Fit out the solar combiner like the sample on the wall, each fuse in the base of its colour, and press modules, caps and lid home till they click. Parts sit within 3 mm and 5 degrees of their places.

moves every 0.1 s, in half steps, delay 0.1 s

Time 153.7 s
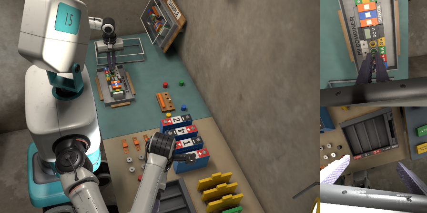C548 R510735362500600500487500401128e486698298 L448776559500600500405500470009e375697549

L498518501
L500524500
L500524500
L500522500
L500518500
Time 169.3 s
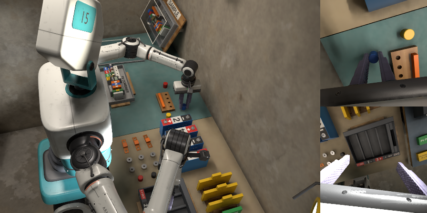C548 R521735366500600500487500401128e496698302 L544791511500600500402500481024e474720537

L441464537500498500500e447480552
L421476546498496501500e427480561
L411484552
L407486554499498503500
L407488554
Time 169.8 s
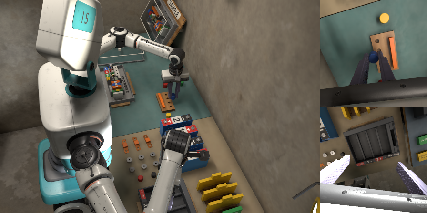C548 R521735366500600500487500401128e496698302 L526784522501600500402501479024e453715553

L408488556501496502500
L408488556
L407486554499496503500
L409486553499496503500
L410488555
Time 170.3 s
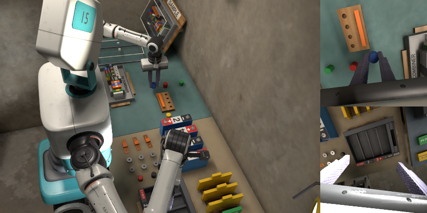C548 R521735366500600500487500401128e496698302 L500781538501600500403501476024e425710561

L410488555501498502500
L410486555501496502500
L410486555500496500500
L410486555500496500500
L407486554
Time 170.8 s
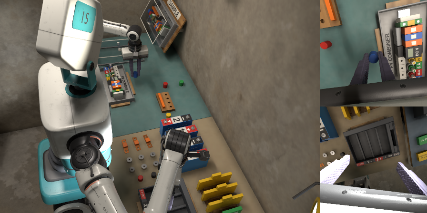C548 R521735366500600500487500401128e496698302 L475777553501600500404501473024e397702558

L407486554499496503500
L408488556e422478463
L411490554500498500500e430484460
L425498545500498500500
L442506534501498502500
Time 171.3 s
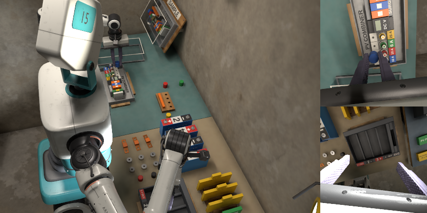C548 R520734366500600500487500401128e496698302 L450774568501600499405501470024e377695548

L467512521
L486512507
L494508502
hold
hold
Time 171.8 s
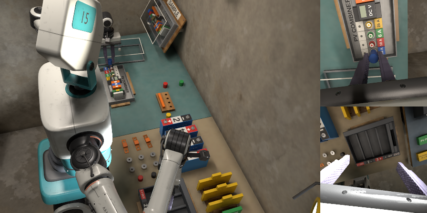C548 R521735366500600500487500401128e496698302 L444776572500600500405500470024e375694546

hold
L503502501
L503506503
L501518504
L501528502
L500530500
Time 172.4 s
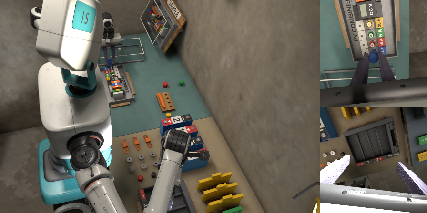C548 R521735366500600500487500401128e496698302 L444779572500600500405500470024e376695547

L499526498
L500524500
L500524500
L500518500
L502524499
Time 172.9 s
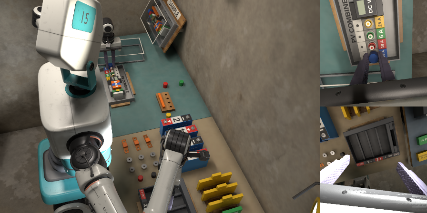C548 R520735365500600500487500401128e496698302 L444784572500600500405500470024e377694547

hold
L502522499
L502508499
L502496499
L502494499
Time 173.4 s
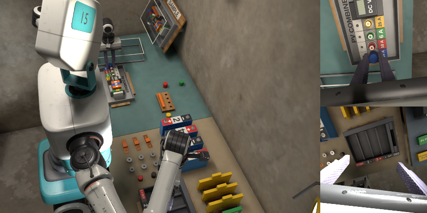C548 R520735365500600500487500401128e496698302 L444784572500600500405500469024e377695547

hold
hold
hold
L502494499500500500510
hold
hold
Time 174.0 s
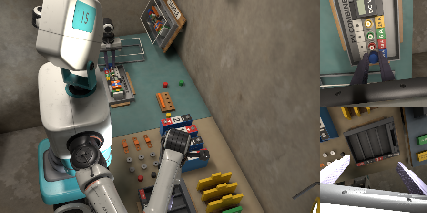C548 R521734366500600500487500401128e496698302 L444784572500600500405500469034e377694547

hold
L498492501
L498478501
L509464497
L525456493e507510506
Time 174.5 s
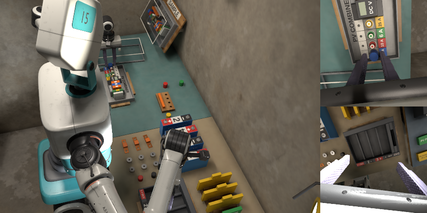C548 R520734366500600500487500401128e496698302 L445779572500600500405500469034e376694547

L553464487500502500505e532518522
L582486480500504500500e559522538
L600506476500504500500
L605516472500504500500
L608520470500504500500
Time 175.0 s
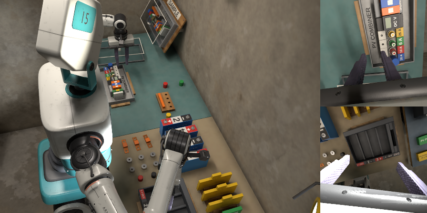C548 R521734366500600500487500401128e496698302 L467776566500600500404500472039e393701556

L609522472500504500500
L609522472499506498500
L607522473499506498500
L607522473502504499500e606522503
L609522472502504499500e607520494
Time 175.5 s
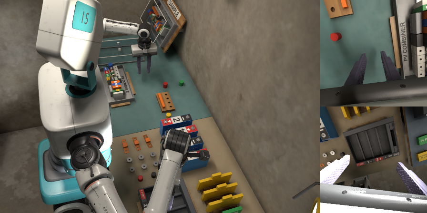C548 R521734366500600500487500401128e496698302 L497782558499600500403499477039e423710561

L607520473501506497500
L601522473
L582518480501504497500
L555510486
L530504493
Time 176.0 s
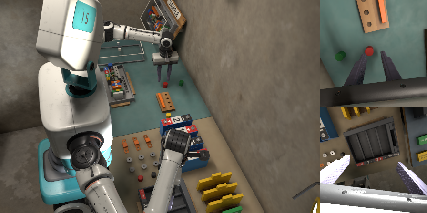C548 R521735366500600500487500401128e496698302 L521787552500600500402500481039e446715556

L512502498
L502502499500500500500
hold
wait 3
L498500501
hold
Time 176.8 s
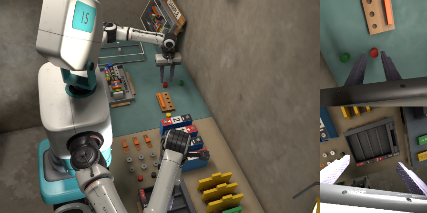C548 R521735366500600500487500401128e496698302 L522787552500600500402500480039e448715555

hold
hold
L500518500
L498536501500502500500
L498540501
L500532500
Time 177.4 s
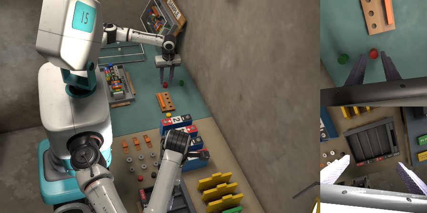C548 R521735366500600500487500401128e496698302 L522792552500600500402500481039e448717555

L502522499
L500512500500500500476
hold
hold
hold
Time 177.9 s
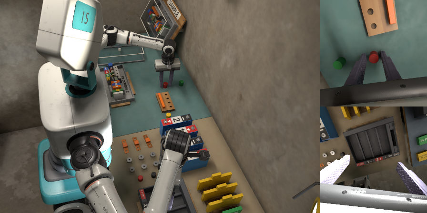C548 R521734366500600500487500401128e496698302 L522796552500600500402500481033e448719554

hold
hold
L500498500
L500486500
L496470501
L476456505
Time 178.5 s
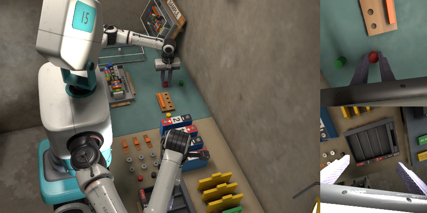C548 R521735366500600500487500401128e496698302 L522793552500600500402500481024e447717555

L452452509500498500500
L422460514500496500500e420472526
L402472517498494501500e402470524
L392476519498494501500
L389478518498496501500
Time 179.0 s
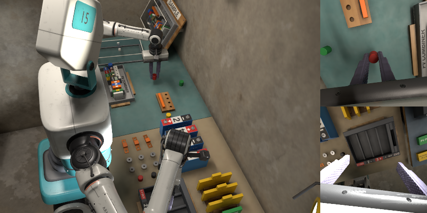C548 R521734366500600500487500401128e496698302 L500783556501600500403501477024e425710561

L389478518499496503500
L390478520499494503500
L390478520499494503500
L390480520498496501500
L390480520500496500500e396468462
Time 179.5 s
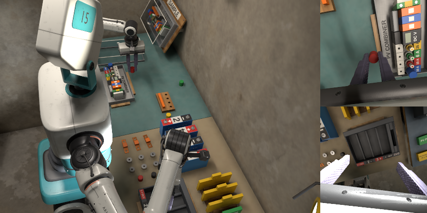C548 R521735366500600500487500401128e496698302 L469777561501600500404501473024e394701557

L392480519501494502500
L406488516499494503500
L424500513
L454508509
L481512505
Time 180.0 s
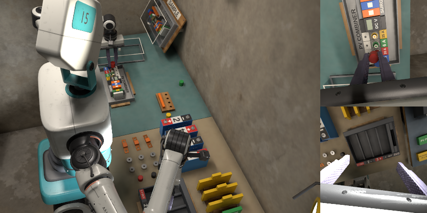C548 R520734366500600500487500401128e496698302 L447775565500600500405500470024e375694546

L494508502
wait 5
L502500499
hold
hold
hold
L498502501
L499506503
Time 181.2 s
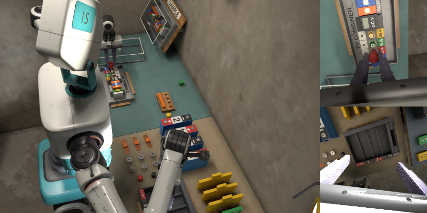C548 R521735366500600500487500401128e496698302 L446776565500600500405500470024e375694546

L499518503
L500530500
L500532500
L498528501
L500524500
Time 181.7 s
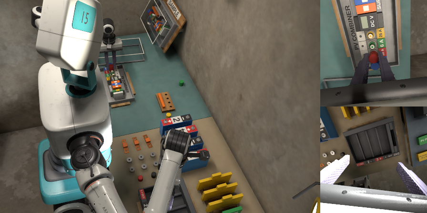C548 R521734366500600500487500401128e496698302 L446782566500600500405500470024e376694547

L500530500
L500520500
L500526500
hold
L500524500
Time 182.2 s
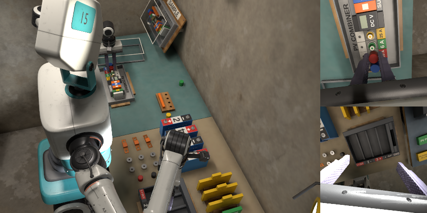C548 R520735365500600500487500401128e496698302 L446784566500600500405500470024e377694547

L500512500
L500500500
L500498500
hold
hold
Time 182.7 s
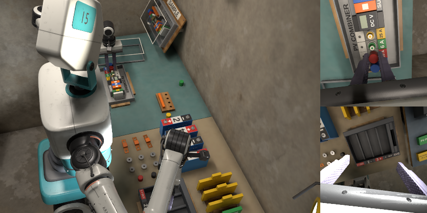C548 R521734366500600500487500401128e496698302 L446784566500600500405500470024e377694547

hold
hold
L500496500500498500510
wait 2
L500498500500500500500
L500498500
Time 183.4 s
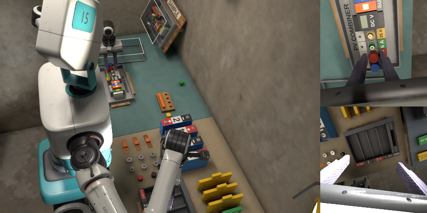C548 R521734366500600500487500401128e496698302 L446783566500600500405500469034e377694547

L500488500
L502472499e494504496
L514460497e501510502
L533456496500500500505
L563470496500502500500
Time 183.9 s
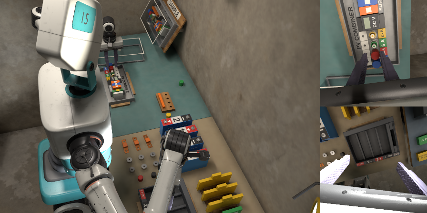C548 R520734366500600500487500401128e496698302 L450775565500600500405500469034e377695548

L585490494500504500500
L599506491500504500500
L605514491500504500500
L608516492500504500500
L608516492
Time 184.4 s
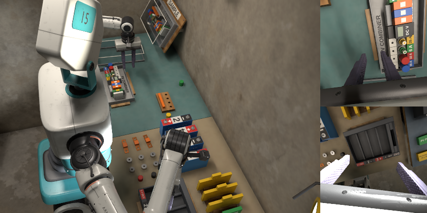C548 R521734366500600500487500401128e496698302 L479777563500600500404499473039e402704559

L606516492502504499500
L605516491e601524507
L607516490499504498500
L608516492501504497500
L606518492501504497500
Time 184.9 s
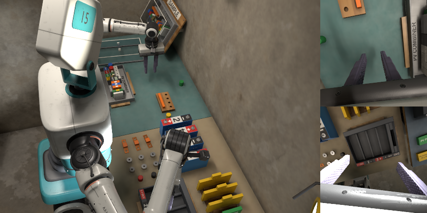C548 R521734366500600500487500401128e496698302 L506781560499600500403499476039e431711560

L606516492501504497500
L606516492502504499500
L606516492502504499500
L602516494
L592514496501504497500
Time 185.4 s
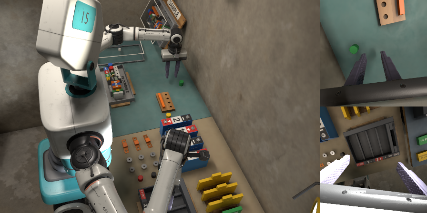C548 R521735366500600500487500401128e496698302 L535785558499600499402499479039e461715548

L567510496
L540506500
hold
L505500502
L501500502
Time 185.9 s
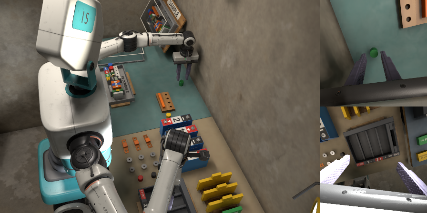C548 R521734366500600500487500401128e496698302 L545787557500600500402500481039e472715539

hold
L500504500
L500518500
L497534499500502500500e497510499
L497540499e499510498
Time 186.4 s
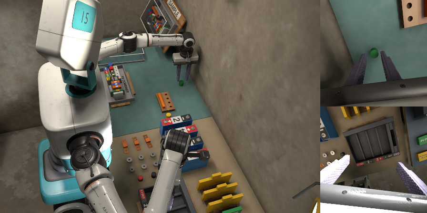C548 R521735366500600500487500401128e496698302 L545791557500600500402500481039e472717539

L498534501
L500522500
L501512502
hold
hold
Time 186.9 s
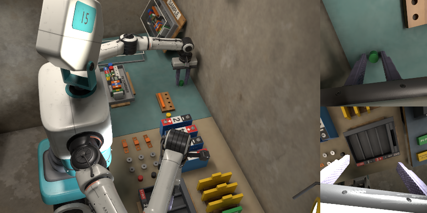C548 R521734366500600500487500401128e496698302 L545796557500600500402500482039e473719538

L502500499500500500477
L500500500
hold
hold
hold
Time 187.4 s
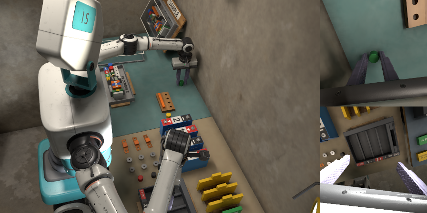C548 R521734366500600500487500401128e496698302 L545796557500600500402500482024e473719538

hold
L500498500
L500486500
L496472500
L478460499500498500500
L458454501
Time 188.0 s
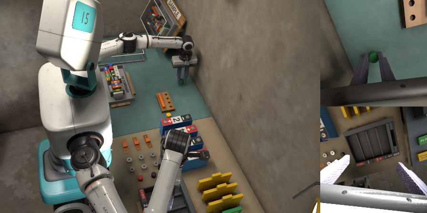C548 R521735366500600500487500401128e496698302 L543791557500600500402500481024e470717542

L429462503500498500500
L404474501498496501500
L393482499498496501500
L391484500498496501500
L391484500497496503500e397480532
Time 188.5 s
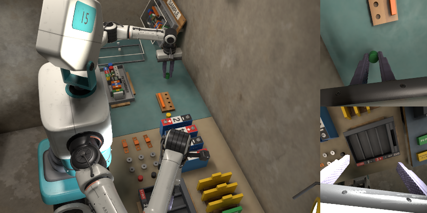C548 R521735366500600500487500401128e496698302 L518783558502600501402502478024e442714557

L391484500497496503500e398476523
L391484500499496503500e397478515
L391484500498496501500e396476507
L392484502498496501500
L390484503499496503500
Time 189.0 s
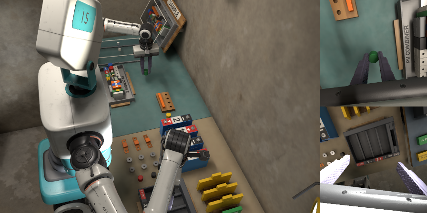C548 R521735366500600500487500401128e496698302 L488779558501600501403501474024e412707561

L392484502499496503500
L392484502498496501500
L392482502498496501500
L396484500499496503500e402470455
L411496501499496503500e422480457
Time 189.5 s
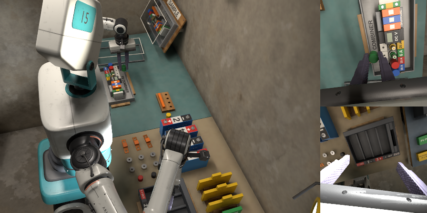C548 R520735366500600500487500401128e496698302 L458774559501600501404501470024e384697552

L432506502
L460510502
L483512500
hold
hold
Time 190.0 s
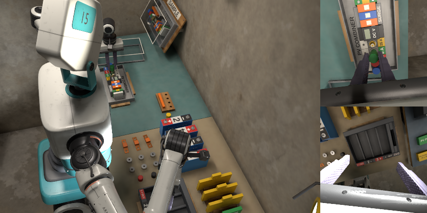C548 R521734366500600500487500401128e496698302 L448776559500600500405500469024e376694546

hold
L499502503
L500506504
L500520504
L500532500
L500532500
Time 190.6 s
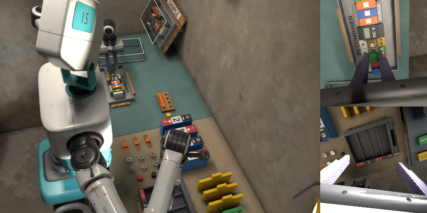C548 R521735366500600500487500401128e496698302 L448780560500600500405500469024e376694547

L500526500
L500522500
L500526500
L500520500
L500526500
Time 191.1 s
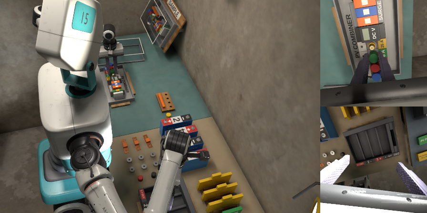C548 R520735365500600500487500401128e496698302 L448784559500600501405500469024e378694548

hold
L500524500
L500512500
L500500500
L500496500
hold
